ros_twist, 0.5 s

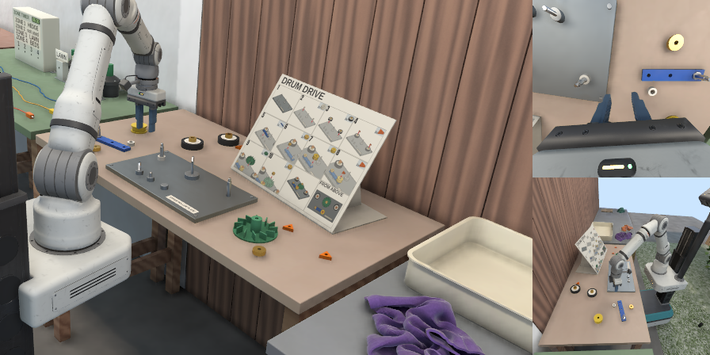R 553 248 78, 0 -1 -100, -8 100 -1, 36. Camera -731 -1004 706, 78 49 -39, 56 -82 11

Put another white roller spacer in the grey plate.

twist: {linear: {x: 0.029, y: 0.140, z: -0.072}, angular: {x: 0.00, y: 0.00, z: 0.00}}
gripper: {position: 0.036}
